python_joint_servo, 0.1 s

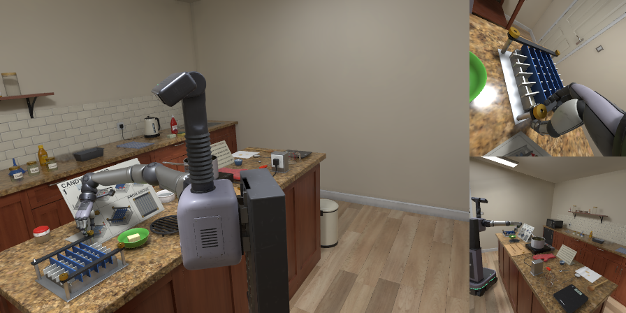R joints 98 59 70 47 -41 -86 -96, 524 -379 94, 1 1 -100, 19 98 1, 22, tips 12 15 104, 13 63 105, 5 36 62, -8 34 55. Torso joints 823. Base. Camera 25 824 657, -8 -96 -26, -99 10 -8
arm.servo_j([1.705, 1.023, 1.230, 0.822, -0.712, -1.494, -1.676])
arm.gripper.move(0.022)
arm.move_thumb(0.012, 0.015, 0.104)
arm.move_index(0.013, 0.063, 0.105)
arm.move_middle(0.005, 0.036, 0.062)
arm.move_ring(-0.008, 0.034, 0.055)
torso.move(0.823)
base.move(0.000, 0.000, 0.000)

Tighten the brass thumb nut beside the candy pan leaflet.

arm.servo_j([1.703, 1.019, 1.229, 0.815, -0.712, -1.497, -1.678])
arm.move_thumb(0.013, 0.015, 0.104)
